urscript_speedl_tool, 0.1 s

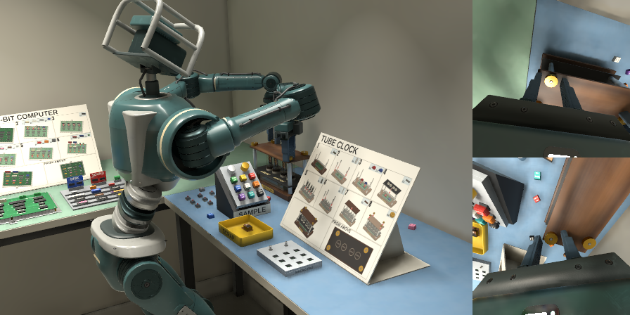R 141 560 1880, 0 100 0, 47 0 88, 38. L 106 560 2097, -1 100 1, 47 1 -88, 37. Base. Camera 1512, -2 28 96, 100 5 0

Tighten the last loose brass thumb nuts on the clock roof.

speedl(in_tool([-0.009, -0.007, -0.088, 0.00, 0.00, 0.00]), a=5) # right
rq_move(167) # right
speedl(in_tool([-0.023, -0.022, -0.110, 0.00, 0.00, 0.00]), a=5) # left
rq_move(168) # left
set_base([0.000, 0.000, 0.00])
